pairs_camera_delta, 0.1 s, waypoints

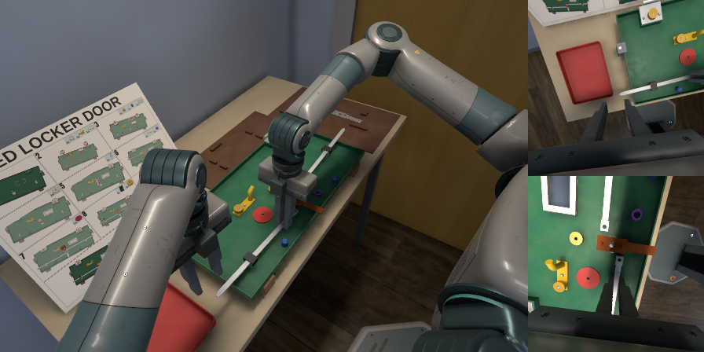R 51 114 850, -1 77 63, 81 37 -45, 11. L -107 187 622, 5 72 69, 65 -54 53, 40. Camera 686, -5 -73 -69

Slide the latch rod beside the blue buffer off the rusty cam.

R: position x=+0 y=+0 z=+0 rotation rx=-0.4 ry=-0.2 rz=+0.2 grip=-11 | L: position x=+0 y=+0 z=+0 rotation rx=-0.1 ry=+0.0 rz=-0.1
